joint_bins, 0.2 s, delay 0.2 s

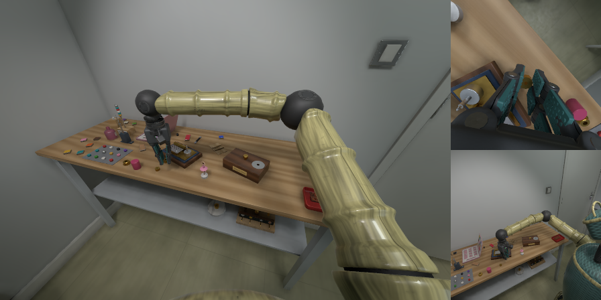R joints 108 6 87 91 108 88 -106, 648 237 78, 0 1 -100, -18 98 1, 17. Torso joints 402. Head -2 35. Camera 138 -3 468, 82 -2 -57, -3 -100 0

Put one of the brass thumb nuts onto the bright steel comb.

126 120 129 101 126 135 86 26 128 128 128
